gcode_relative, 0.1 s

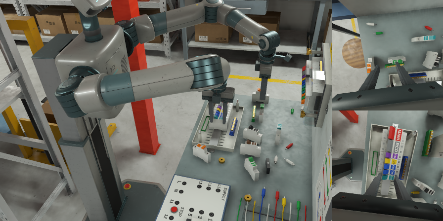R 500 112 67, 0 0 -100, 100 -9 0, 44. L 685 277 112, 0 0 -100, -5 -100 0, 58. Base. Camera 624 -988 977, -25 76 -61, 97 24 -9

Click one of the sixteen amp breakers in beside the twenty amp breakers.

T1 G91 G1 X0.2 Y-0.4 Z-4.0 A0.0 B0.0 C0.0 S31.0
T2 G91 G1 X-0.3 Y-0.2 Z0.3
